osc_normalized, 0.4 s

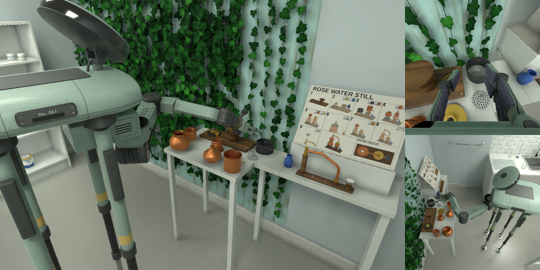R 881 20 145, 83 5 -55, 6 -100 -1, 53. Base. Camera -50 -824 724, 52 73 -44, 81 -59 -2

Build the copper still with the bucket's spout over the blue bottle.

[0.074, -0.568, -0.123, -0.006, 0.060, -0.126, 0.12, 0.000, 0.000, 0.000]
